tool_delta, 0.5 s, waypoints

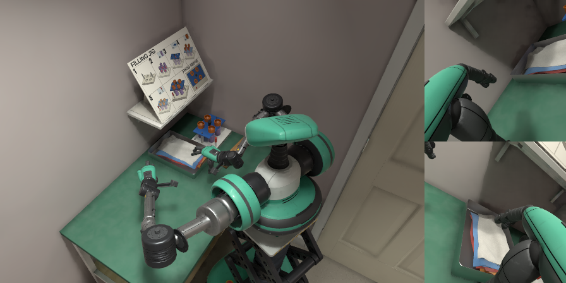R -36 1113 991, -34 91 24, -66 -41 63, 96, tips 15 -12 123, 24 106 124, 7 106 125, -10 40 66, -21 40 59. L -256 1112 897, -8 90 43, 24 43 -87, 96, tips 15 12 123, 24 -104 125, 6 -106 125, -10 -40 66, -22 -39 59. Base. Camera 1273, 1 70 71, 100 -1 0

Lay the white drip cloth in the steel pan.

R503499498500500499500t500500500i500500500m500500500r500500500l500500500 L500500499500500500499t500500501i500498500m500500500r500499499l501500500
